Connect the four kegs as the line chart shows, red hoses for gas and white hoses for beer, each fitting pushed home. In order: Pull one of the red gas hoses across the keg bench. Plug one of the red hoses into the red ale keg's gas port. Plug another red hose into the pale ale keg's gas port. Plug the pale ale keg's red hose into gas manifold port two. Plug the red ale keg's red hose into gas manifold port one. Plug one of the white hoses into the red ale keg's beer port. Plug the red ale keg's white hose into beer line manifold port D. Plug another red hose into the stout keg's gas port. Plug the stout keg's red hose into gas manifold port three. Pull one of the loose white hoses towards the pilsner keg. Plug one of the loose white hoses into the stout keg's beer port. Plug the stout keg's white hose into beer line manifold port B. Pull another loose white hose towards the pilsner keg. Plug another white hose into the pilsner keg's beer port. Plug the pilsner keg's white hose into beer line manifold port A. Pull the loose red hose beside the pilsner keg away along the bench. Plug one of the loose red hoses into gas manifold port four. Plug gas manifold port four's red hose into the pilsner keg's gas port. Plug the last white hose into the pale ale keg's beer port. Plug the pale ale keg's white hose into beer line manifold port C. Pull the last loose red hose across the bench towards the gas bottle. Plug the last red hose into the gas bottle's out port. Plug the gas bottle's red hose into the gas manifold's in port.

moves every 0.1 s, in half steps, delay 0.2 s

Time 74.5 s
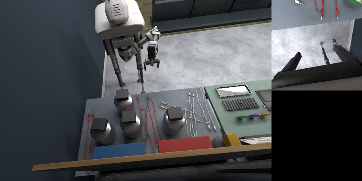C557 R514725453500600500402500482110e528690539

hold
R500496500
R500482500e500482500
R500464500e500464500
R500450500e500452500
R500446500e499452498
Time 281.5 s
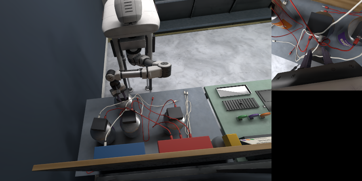C557 R462716370525592469423499436033e539665402

R630488553498456494500e567462630
R630488553498456494500e561478632
R628490554499456496500e555504626
R627490552499456496500e540488640
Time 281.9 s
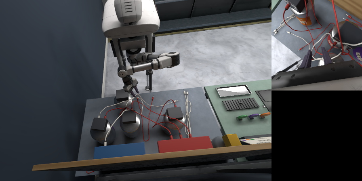C557 R488713380537590476446499416033e554661426

R628490554499456496500e523480648
R628488554500456493500
R627490552500456493503
R627492552501456494500e499504618
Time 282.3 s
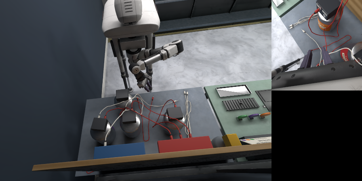C557 R513711391545588487474500404033e561660455

R625496554501456494500e490498613
R623510550501456494500e481492594
R617536540501458494500e488504567
R597570520501466494500e502520529
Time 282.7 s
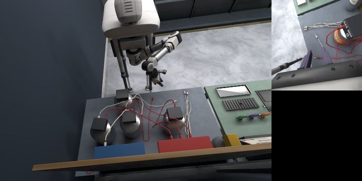C557 R539710402550587502504500400036e560661477

R572600503501476494500e516538495
R542620486500486497500e525548466
R521628474499492498500e529556456
R509630468e528564444
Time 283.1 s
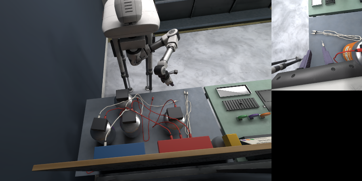C557 R557726405551585514526501403036e562667479

R505630466500498500500e527570442
R503630468e522574443
R504628469e517574450
R509616478e510568460
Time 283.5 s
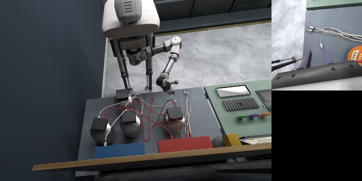C557 R559751400550585516530501405036e567680468

R510600487499500498500e507556472
R511574494e504542485
R507548500e502528496
R503524500e501514502
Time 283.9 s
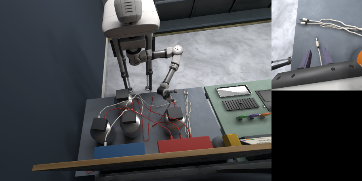C557 R561774396551585516530500405036e568692462

Re501502502
hold
hold
R500502500
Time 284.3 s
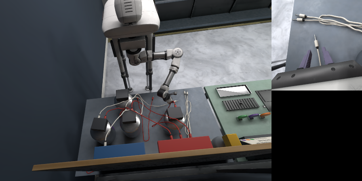C557 R562778396551585516530500405036e568693462

hold
hold
R514516505
R526534508501500502500
R533544510
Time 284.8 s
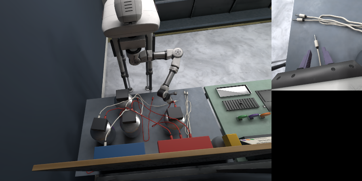C557 R562778396551585516530500405036e568694462

R529542508
R523536508
R518530507e500510503
R511518504
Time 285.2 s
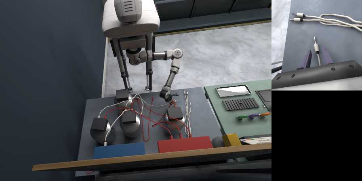C557 R568787398550585516530501405036e568699465

hold
hold
R500500500500502500464
hold
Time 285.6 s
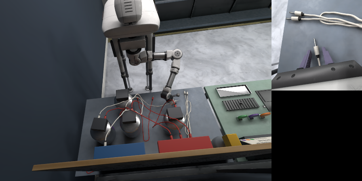C557 R570790398550585516530500405036e568699465

R500500500500500500500
hold
hold
hold
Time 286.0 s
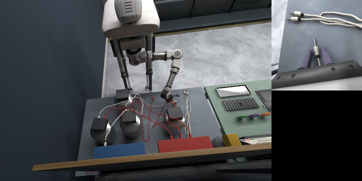C557 R570790399550585516530501404018e568699465

hold
hold
R504480505
R510458510499500498500
R525444524e497456542
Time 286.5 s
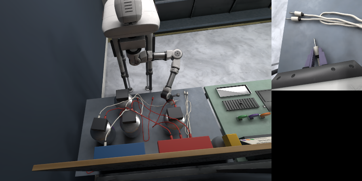C557 R570789398550585516530501404015e568698465

R536440535e493444550
R534416535501502494500e488432547
R524390525503502488500e485422534
R512368513505502484500e483416520
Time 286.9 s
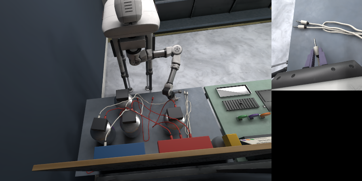C557 R576778404551585515529500404015e567687475

R508358507507502482500e478408511
R505356506507502482500e472408506
R502356506506500481500e475432514
R502356506506500481500e480456520
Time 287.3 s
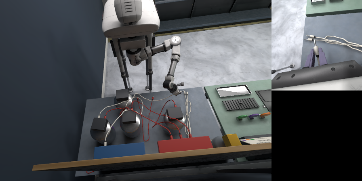C557 R578751406560578517527499404015e563669478

R504356505506502481500e487480522
R496356501506506481500e490490517
R480362493506510481500e494490505
R450378477504520485500e497488490
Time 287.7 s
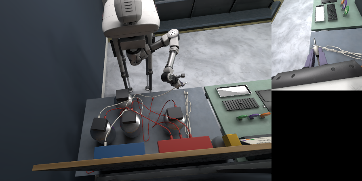C557 R578722407570569518526499403015e559663483

R422402459503532490500e504492472
R396438445502542496500
R381468434502546499500
R371490432500548503500e506488425
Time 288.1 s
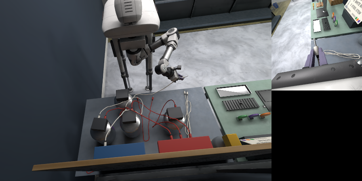C557 R566699402578562507508500400015e559661479

R367500430499550506500e504490415
R366502431500550507500e507504400
R364504429503550508500e502504389
R364504429503552508500e483482398
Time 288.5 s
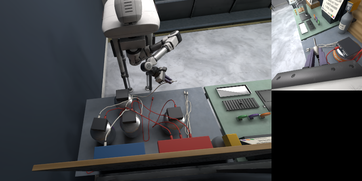C557 R541696389575563481475500403015e560659462

R363504430502552506500e471470402
R361502432502550506500e468476397
R360504433505550506500e464484395
R360504433505552506500e459492398
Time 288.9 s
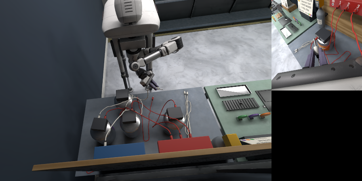C557 R514696376562566458443500418015e556654441

R360502433504552505500e456496401
R359502436504552505500e451500404
R359504436505552504500e450522397
R360504433506552505500e450542393
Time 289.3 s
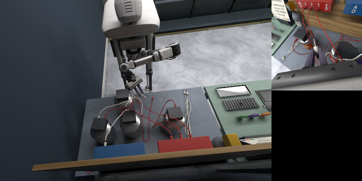C557 R486696363543569441419501442015e546652421

R365506426506550505500
R386510411509548506500
R415516394514544505500
R470524380518532504500e486548461
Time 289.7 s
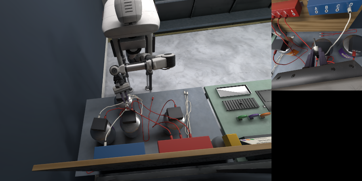C557 R459697349519573434404501473015e535659402

R519530376520518503500e499546476
R556530378520508503500e506544485
R566530385518504504500e502542483
R558536394514500502500e493536480
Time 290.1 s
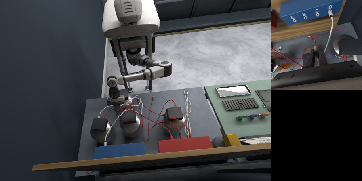C557 R454701326505581442400501492015e533668396

R542540406508500501500e484530475
R523536428504500499500
R513528450
R504516475
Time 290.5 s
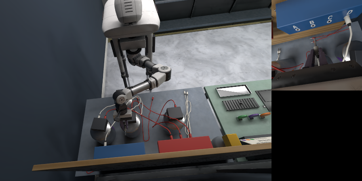C557 R465708306504586450400500493015e531674391

hold
hold
hold
hold
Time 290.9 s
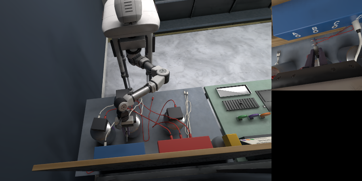C557 R466710301504586450400500493015e530675390

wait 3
R493496490
R485492484
R487494482
R494496485498500501500
R498498487
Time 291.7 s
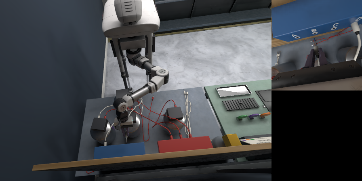C557 R464709299504587450400500493015e527675388

R500498487
R502500486
R502500486
hold
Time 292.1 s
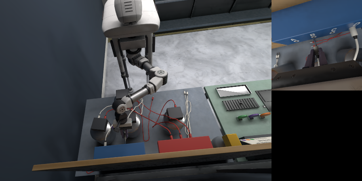C557 R463709296503586449400500493015e526676387

R500500497
hold
hold
R500500493
R501500484
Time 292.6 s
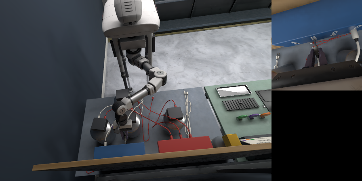C557 R463709295503586449400500493015e525676387

R502500473e483496490
R503500468
R504502465
R503502470
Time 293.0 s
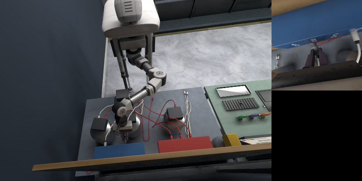C557 R464709292503587450400500493015e522676385

R502502479497500500500
R501502492
hold
hold
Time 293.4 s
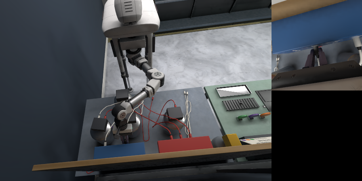C557 R464709288504587451400500493015e520676384

R500502500500500500500
hold
hold
hold
hold
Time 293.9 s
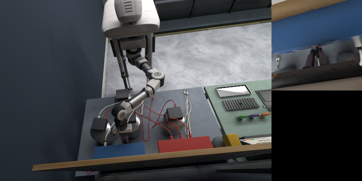C557 R464709288504587450400500493015e521676384

R500502497500500500516
hold
R500502497498500501500
hold
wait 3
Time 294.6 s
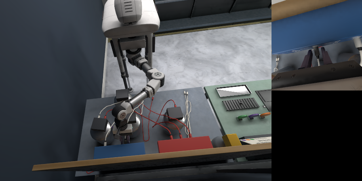C557 R464709288503586450400499493031e521677384

hold
R501484514
R502466529500498497505
R515448544502494499500
R537444552506486501500
R576458558510476503500e546470541
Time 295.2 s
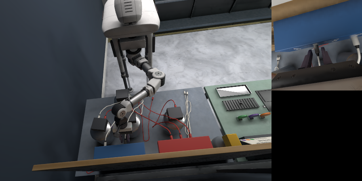C557 R464705292505586450400501492031e523673386

R606480561512470503500e557476550
R622496563514466502500e565488556
R625500564515464504500e562492559
R625502564514462505500e560498560
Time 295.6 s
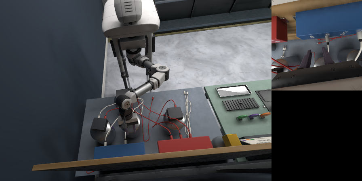C557 R480698304511589456403500475036e534669396

R626502565515462506500e557498562
R625502566513464508500e554498565
R624502565513464508500
R621502564513464508500
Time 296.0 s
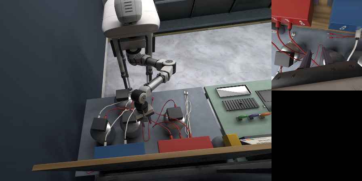C557 R506698316517593469413500451036e546668408

R621502564512464509500e541506562
R621500564510464510500e537502562
R621500564510464510500e532502563
R620502563510464510500e528506557
